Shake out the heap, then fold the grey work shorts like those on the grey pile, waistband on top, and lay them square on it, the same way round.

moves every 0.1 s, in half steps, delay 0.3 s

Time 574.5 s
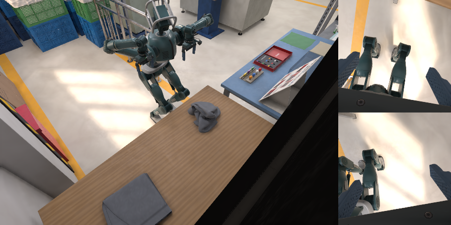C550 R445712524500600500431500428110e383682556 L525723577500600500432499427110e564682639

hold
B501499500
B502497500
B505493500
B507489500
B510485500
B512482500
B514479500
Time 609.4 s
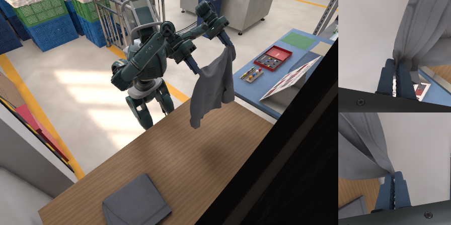C550 R521635417558560445543420459004e434647420 L564635462558560445456580541007e557647547

R525416474493500493500 L526410472492500491500e475456488
R552338447483500483500 L551334446482500481500e453434468
R545352454483500483500 L546350456483500483500e456444468
R520428478 L522428482
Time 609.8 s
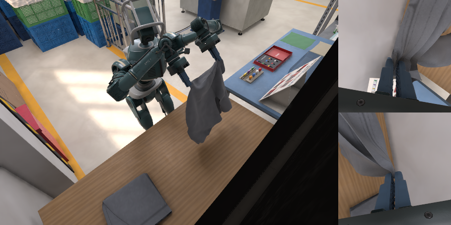C550 R514657424553569450550427453004e429655414 L558658469553569450450573547007e563654553

R488534511501500501500 L488536511503500503500
R459636544514500514500 L457636541512500513500
R446670554518500519500e463562455 L448672553518500519500e546562539
R464608534512500513500e475534477 L467608537
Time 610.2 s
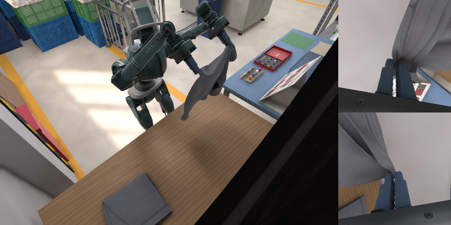C550 R522632416559559445543419459004e435646421 L566633461559559444457581541007e555644548

R493510504503500503500 L496510507501500501500
R530402468490500490500 L529398470490500490500
R555330445482500481500 L552326445482500481500
R542362457485500484500 L542360457485500484500
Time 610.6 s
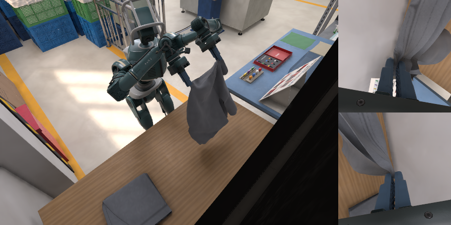C550 R514658424553569450550427453004e429656414 L557659469553569450450573547007e563654554

L516446485493500493495
R483556519503500503500e481518483 L483560519506500506500e518518519
R452650548515500516500e460552458 L454654547517500517500e543552539
R449654548517500517500e466556461 L454656550517500517500e542554535
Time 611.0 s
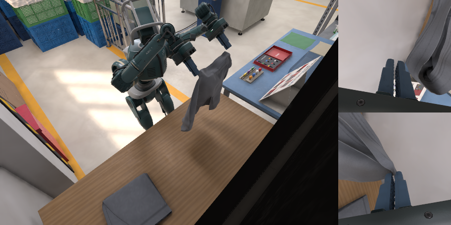C550 R521635417558561446544421458004e435647420 L565635462558560445457580541005e556645548

R472578526 L475582526510500510500
R510470493497500497500 L509472492497500497500
hold
hold
